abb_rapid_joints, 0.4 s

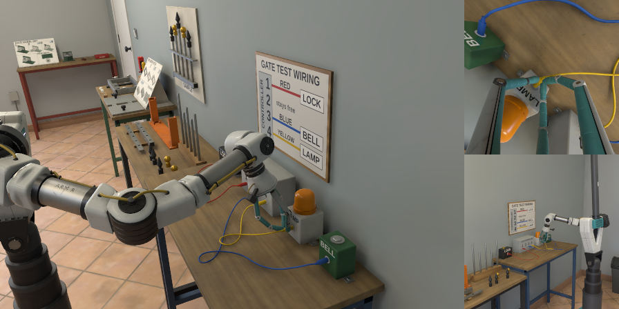R joints 78 37 -61 69 -125 85 95, 770 -257 46, 36 -11 -93, -30 92 -23, 5, tips 0 -12 198, 6 5 197, -2 6 197. Torso joints 290. Base. Camera 390 -1188 720, 23 89 -39, 96 -27 -7
MoveAbsJ [77.6,36.8,-61.3,68.7,-125.1,84.9,95.3], vmax, fine, tool0;
g_MoveTo 4.6;
Set_thumb [0.0,-12.1,198.1];
Set_index [5.7,5.3,196.7];
Set_middle [-2.1,5.8,197.2];
Set_torso [290.4];
Set_base [0.0,0.0,0.0];

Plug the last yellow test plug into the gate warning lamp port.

MoveAbsJ [77.3,36.6,-61.2,68.5,-125.6,83.4,95.1], vmax, fine, tool0;
g_MoveTo 48.7;
Set_thumb [0.0,21.4,183.3];
Set_index [-29.0,-17.8,174.8];
Set_middle [27.8,-23.2,174.3];
